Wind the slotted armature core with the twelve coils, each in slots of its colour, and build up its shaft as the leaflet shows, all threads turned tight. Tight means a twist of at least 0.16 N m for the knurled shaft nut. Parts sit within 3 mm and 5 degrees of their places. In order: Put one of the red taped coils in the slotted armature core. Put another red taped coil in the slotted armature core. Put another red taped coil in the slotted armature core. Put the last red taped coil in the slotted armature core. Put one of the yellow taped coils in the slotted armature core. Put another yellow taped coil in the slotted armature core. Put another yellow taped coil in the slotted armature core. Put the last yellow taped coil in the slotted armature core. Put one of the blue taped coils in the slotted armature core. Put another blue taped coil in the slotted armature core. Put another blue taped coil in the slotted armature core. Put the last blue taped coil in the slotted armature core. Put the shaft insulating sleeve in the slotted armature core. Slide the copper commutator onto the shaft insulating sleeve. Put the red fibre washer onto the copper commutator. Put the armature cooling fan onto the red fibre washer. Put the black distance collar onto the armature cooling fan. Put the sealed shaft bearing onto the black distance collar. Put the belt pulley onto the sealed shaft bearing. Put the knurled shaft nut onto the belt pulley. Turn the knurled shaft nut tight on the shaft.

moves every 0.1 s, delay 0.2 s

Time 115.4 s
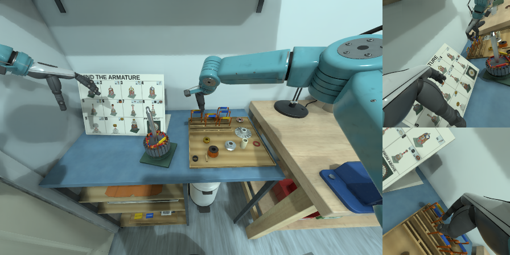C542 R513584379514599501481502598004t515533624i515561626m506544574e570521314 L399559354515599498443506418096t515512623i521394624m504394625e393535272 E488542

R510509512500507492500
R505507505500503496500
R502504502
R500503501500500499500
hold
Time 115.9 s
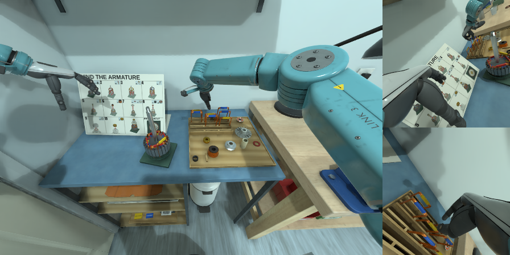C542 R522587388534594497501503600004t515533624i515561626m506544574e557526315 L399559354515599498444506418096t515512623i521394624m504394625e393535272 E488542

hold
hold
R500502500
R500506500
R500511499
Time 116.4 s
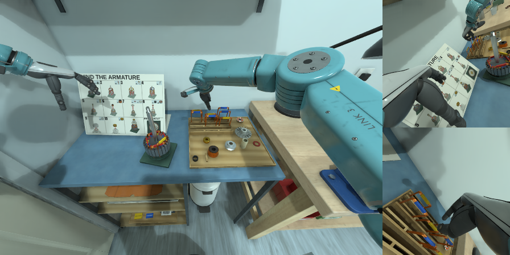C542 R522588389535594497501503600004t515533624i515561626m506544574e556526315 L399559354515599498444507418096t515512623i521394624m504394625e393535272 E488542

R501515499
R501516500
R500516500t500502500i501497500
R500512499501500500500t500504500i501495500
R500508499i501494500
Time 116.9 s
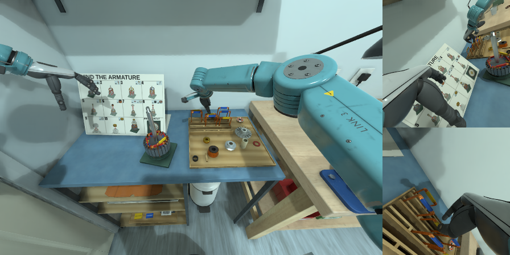C542 R522595388535594496501503600004t515533624i515561626m506544574e557529316 L399559354515599498443506418096t515512623i521394624m504394625e393535272 E488542

R500505500t499504500i500494500
Rt499503500i500494500
Rt500504500
Rt501502499
R500497500t501506498i501493497m501500498
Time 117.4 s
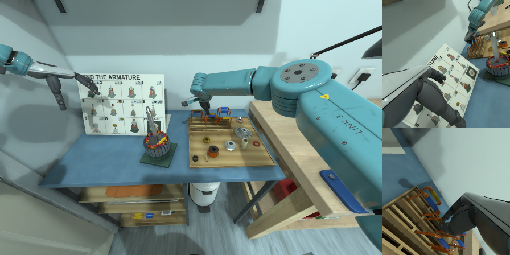C542 R522598388535594497501503600000t515537624i516554626m506544574e556532316 L399559354515599498444507418096t515512623i521394624m504394625e393535272 E488542

R500493500t501509496i502489495m501500497e498493499
R500485500t501510497
R500478499t501511496i502490496m500500497
R500470500t501510497m500500497
R500464500m500500497
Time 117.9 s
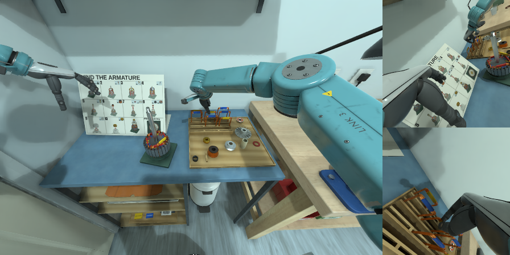C542 R522594389535594497501502600000t515538624i517553625m507544571e556529316 L399560354515599498444507418096t515512623i521394624m504394625e393535272 E488542

R500461500m500500497
R500462500
R500470500m500500497
R500480500e497489497
R500491500m500500497
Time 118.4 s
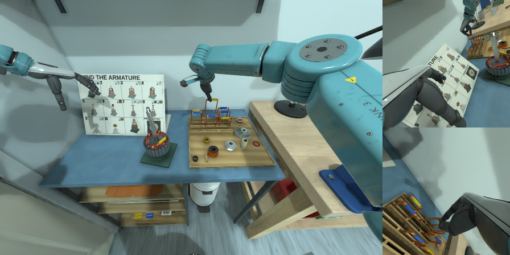C542 R522575388534594497501502600000t515538624i517553625m507544567e557522314 L399560354515599498443507418096t515512623i521394624m504394625e393535272 E488542

R500496500
hold
Rm500501499
hold
R498497499
R494494498500498500500t501508498i501491497
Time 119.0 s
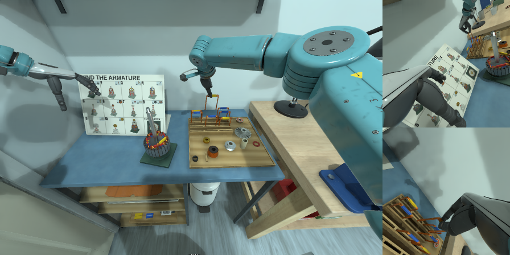C542 R522572389535594497501503600000t515538624i517553625m507545563e557519314 L399560355515599498444506418096t515512623i521394624m504394625e393535272 E488542

R484491495500495500500
R474490491501491500500
R461491487502486499500
R451492484502482499500e483491495
R444493481502481500500t502507497
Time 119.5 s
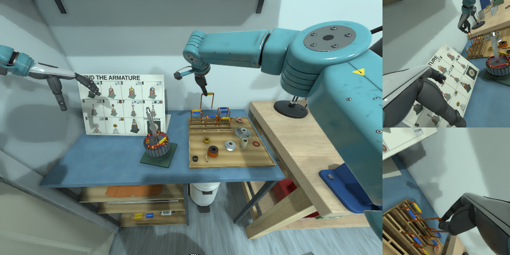C542 R514568386535594502491502600000t515538624i516553626m507545563e555517313 L399560355515599498443506418096t515512623i521394624m504394625e393535272 E488542

R442493480502480500500
R442494480502479500500
R443495481502479500500
R445497479502481500500i501492498e475502494
R448499476502482500500e477504495
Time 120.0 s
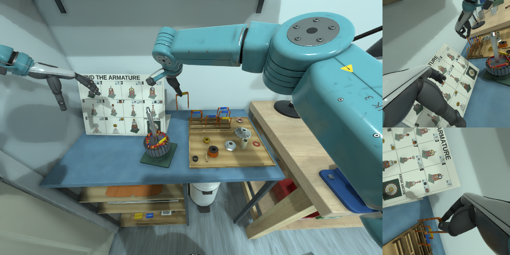C542 R484564376532593518456498590000t515538624i516553625m507545563e544515311 L399560354515599498443506418096t515512623i521394624m504394625e393535272 E488542

R453501472502483500500e484510498 Le500500500
R460504469501485501500e491517502
R467507466501487501500e495519504
R473509464501489501500e497518504
R481511465501492500500e498519504
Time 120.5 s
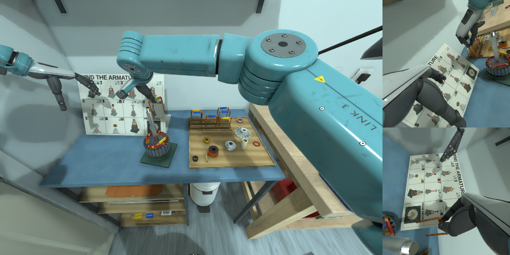C542 R459564362525592529431496572000t516538624i516552626m507545563e534519309 L399560354515599498443506418096t515512623i521394624m504394625e393535272 E488542

R489513468501494500500e502515504
R498512476
R503510482
R504508489500499500500
R502506495
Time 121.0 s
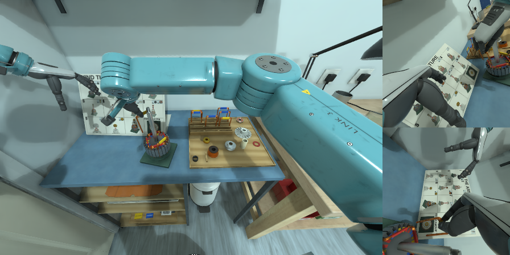C542 R452570346521592534423494563000t516538624i516552626m507545563e534527311 L399560355515599498444507418096t515512623i521394624m504394625e393535272 E488542

R502503499499500500500
R501501499
hold
R500500500
hold
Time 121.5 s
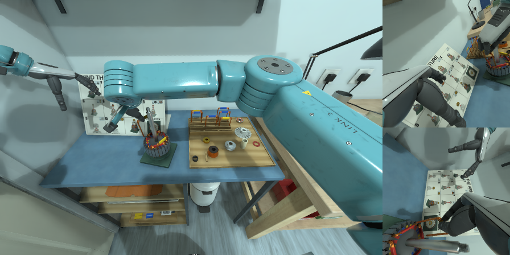C542 R453572344520592534423494563000t516538624i516552626m507545563e536528312 L399560355515599498443507418096t515512623i521394624m504394625e393535272 E488542

hold
R500500500501499501500
R500500500501498501500
R501500500501497502500
R501500499501496503500t500507498
R501500499502495504500
R500499499502495504500
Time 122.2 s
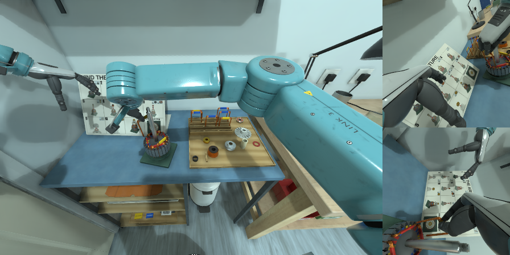C542 R453572344518592535421492561000t516538624i516552626m507545563e537528312 L399560355515599498444507418096t515512623i521394624m504394625e393535272 E488542

R500500499501496503500
R500500500500497502500
hold
hold
hold
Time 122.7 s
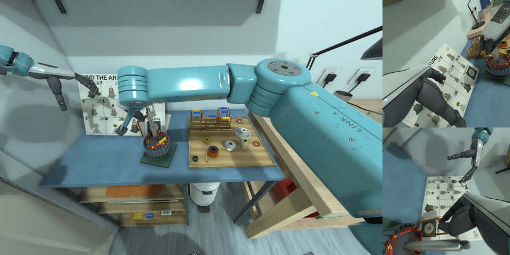C542 R453572344510592538417486554000t515537624i516552626m507545563e542530314 L399560355515599498444507418096t515512623i521394624m504394625e393535272 E488542

R500503500501501500500
R500506499501501501500
R501508498t501509498i501493497
R502507499
R503506499
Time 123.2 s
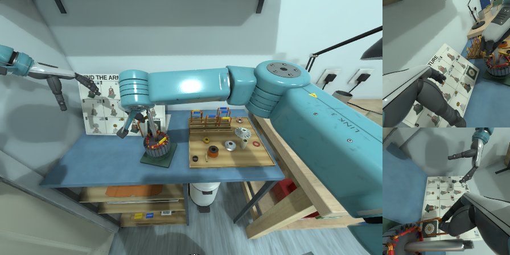C542 R453574343509592539418485555000t515537624i516552626m507545563e542531314 L399560355515599498444507418096t515512623i521394624m504394625e393535272 E488542

R503505498
R502504498
R501504499
R500505500
R500505500
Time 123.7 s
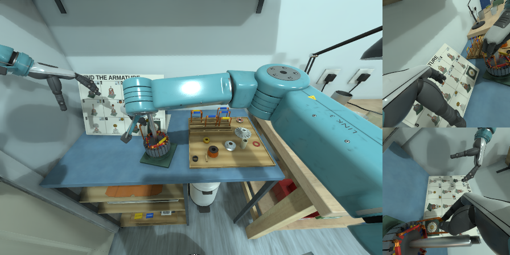C542 R454577343509592539418485555000t515539624i516553626m507545563e543532315 L399560355515599498444507418096t515512623i521394624m504394625e393535272 E488542

R500504500
hold
R500503500
Rt502506498
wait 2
R500501500
R500499500
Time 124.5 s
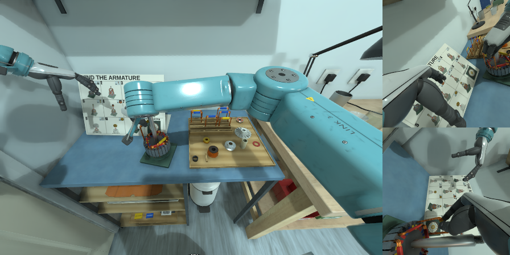C542 R454578343509592539418485555000t515539624i516553626m507545563e543533315 L399560355515599498444507418096t515512623i521394624m504394625e393535272 E488542

R500497500
R500494500
R500494500
R500496500
R500498500
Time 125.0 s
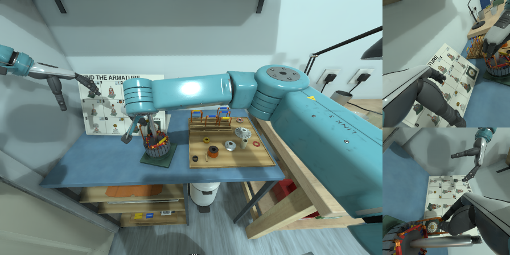C542 R454577343509592539418485555000t515538624i516553626m507545563e543533315 L399560355515599498443506418096t515512623i521394624m504394625e393535272 E488542

hold
R500499500
hold
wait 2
R500501500501502497500e495494498
R500502500501502495500
